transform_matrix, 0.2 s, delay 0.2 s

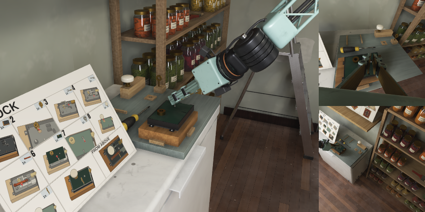R 938 516 121, 73 -26 -63, -34 -94 -1, 7. Camera 592 1430 559, 37 -82 -43, -91 -41 0
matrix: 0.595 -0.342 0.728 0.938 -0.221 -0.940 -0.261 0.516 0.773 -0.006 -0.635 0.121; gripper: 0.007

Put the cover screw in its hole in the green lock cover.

matrix: 0.597 -0.341 0.726 0.938 -0.222 -0.940 -0.259 0.515 0.771 -0.007 -0.637 0.117; gripper: 0.000
